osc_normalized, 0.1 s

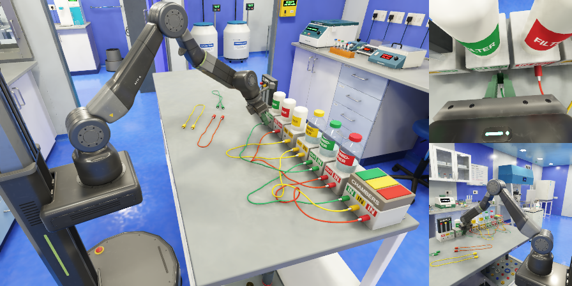R 761 -14 37, 46 -9 -88, -19 -98 0, 13. Base. Camera 125 -812 547, 37 77 -53, 90 -44 -2

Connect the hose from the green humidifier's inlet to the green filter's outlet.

[0.012, -0.004, 0.003, -0.002, -0.006, 0.000, 1.00, 0.000, 0.000, 0.000]
